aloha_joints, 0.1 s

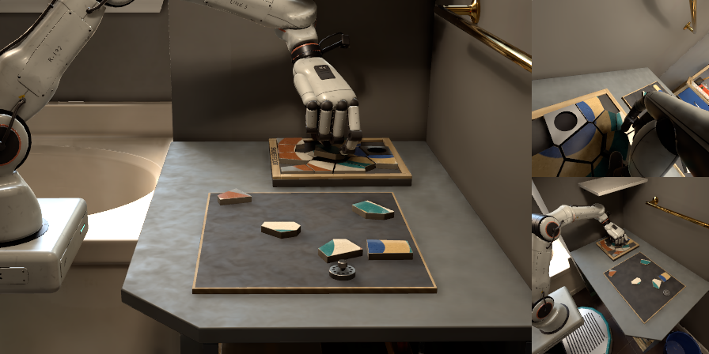R joints -30 35 74 -65 92 79, 690 208 44, 1 0 -100, 42 -91 0, 28, tips 24 33 155, 24 99 157, 9 64 90, -14 61 80, -31 59 72. Torso joints 381. Base. Camera 520 -1418 535, 2 95 -32, 100 -2 0
[-0.523, 0.615, 1.300, -1.138, 1.600, 1.378, 0.20, 0.024, 0.033, 0.155, 0.024, 0.099, 0.157, 0.009, 0.064, 0.090, -0.014, 0.061, 0.080, -0.031, 0.059, 0.072, 0.381, 0.000, 0.000, 0.000]

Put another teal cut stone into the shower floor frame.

[-0.527, 0.617, 1.317, -1.146, 1.583, 1.405, 0.09, 0.025, 0.048, 0.150, 0.026, 0.085, 0.152, 0.009, 0.064, 0.090, -0.015, 0.062, 0.079, -0.031, 0.059, 0.073, 0.381, 0.000, 0.000, 0.000]
